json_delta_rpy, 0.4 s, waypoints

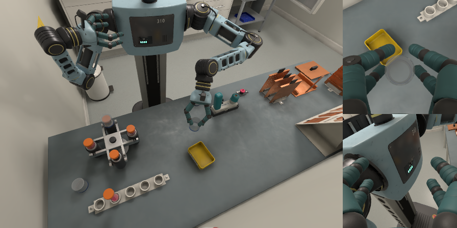R 185 -170 1188, -51 85 -16, 84 45 -29, 85, tips 19 -51 131, 19 51 131, -19 51 131, -19 -51 131. L 542 104 967, 64 -27 -72, -40 -92 -1, 17, tips 19 19 129, 19 -14 128, -19 -29 131, -19 29 131. Base. Camera 861 -94 1541, -55 15 -82, 22 98 4

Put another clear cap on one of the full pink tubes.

{"right": {"position": {"x": 0.0, "y": -0.5, "z": 0.0}, "rotation": {"roll": 0.1, "pitch": 0.0, "yaw": 0.0}, "thumb": {"thumb_x": 0.0, "thumb_y": -0.2, "thumb_z": 0.0}, "index": {"index_x": 0.0, "index_y": -0.4, "index_z": -0.5}, "middle": {"middle_x": 0.0, "middle_y": -0.4, "middle_z": -0.5}, "ring": {"ring_x": 0.0, "ring_y": 0.4, "ring_z": -0.5}}, "left": {"position": {"x": -19.8, "y": -163.6, "z": 34.4}, "rotation": {"roll": -0.2, "pitch": 0.2, "yaw": -9.6}, "thumb": {"thumb_x": 0.0, "thumb_y": -0.2, "thumb_z": -0.1}, "index": {"index_x": 0.0, "index_y": 0.7, "index_z": -0.6}, "middle": {"middle_x": 0.0, "middle_y": 16.0, "middle_z": -3.4}, "ring": {"ring_x": 0.0, "ring_y": -16.1, "ring_z": -3.4}}, "base": {"forward": 0.0, "left": -0.1, "turn_left": 0.0}}
